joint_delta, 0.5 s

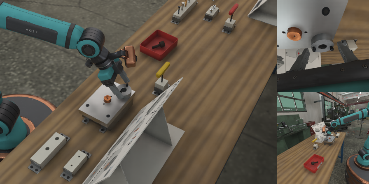R joints -46 -12 116 -4 46 8, 467 410 92, 37 32 -87, -65 76 1, 77. Camera 1228 -81 1041, -55 41 -73, 58 81 2

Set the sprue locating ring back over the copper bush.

R499503512499485502500
